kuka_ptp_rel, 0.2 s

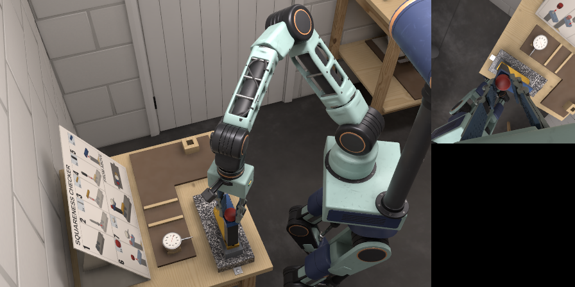R joints 23 38 88 108 -40 75 2, 349 273 221, 0 0 -100, 97 -26 0, 32. Torso joints 370. Base. Camera 242 964 1295, 13 -64 -75, -99 -16 -3

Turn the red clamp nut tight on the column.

PTP_REL {A1 -0.65, A2 -5.05, A3 -4.26, A4 -0.08, A5 5.01, A6 -2.93, A7 19.53}
GRIP(1.1)
